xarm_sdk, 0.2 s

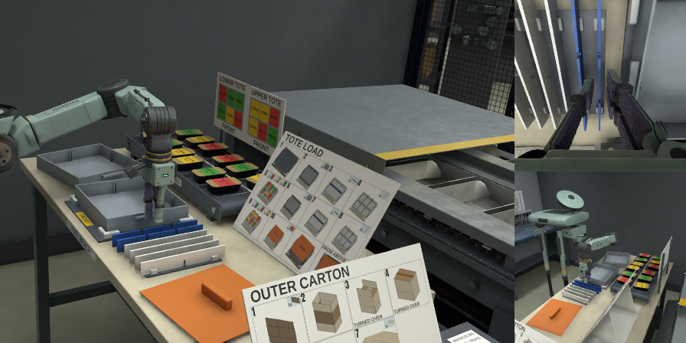R 535 -371 893, 0 0 -100, -1 100 0, 18. Base. Camera -78 -1677 1549, 54 77 -34, 84 -54 9
arm.set_servo_cartesian([534.6, -371.1, 892.9, 179.7, 0.0, -179.7])
arm.set_gripper_position(128)
base.move(0.0, 0.0, 0.0)

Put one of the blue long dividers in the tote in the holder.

arm.set_servo_cartesian([537.7, -371.6, 870.9, 179.8, 0.0, -179.4])
base.move(0.1, 0.0, 0.0)
